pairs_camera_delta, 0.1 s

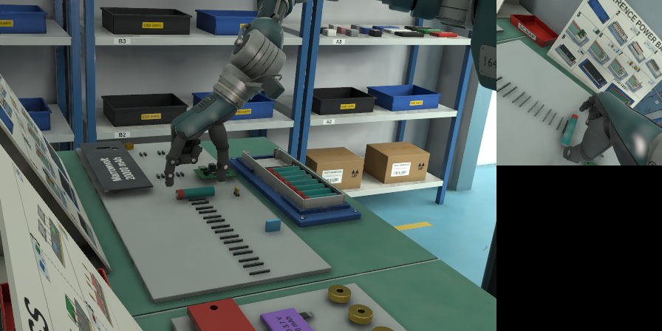R -88 18 1000, -8 94 34, -91 7 -41, 51, tips 15 2 124, 15 91 126, 6 43 74, -10 40 66, -21 39 59. Base. Camera 419, 7 -93 -35

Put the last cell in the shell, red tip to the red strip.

position x=+0 y=+6 z=+2 rotation rx=+0.1 ry=-0.1 rz=+0.0 grip=-1 thumb thumb_x=+0 thumb_y=+0 thumb_z=+0 index index_x=+0 index_y=+0 index_z=+0 middle middle_x=+0 middle_y=+0 middle_z=-1 ring ring_x=+0 ring_y=+0 ring_z=-1 little little_x=+0 little_y=+0 little_z=+0 | base forward=+0 left=+0 turn_left=+0.0
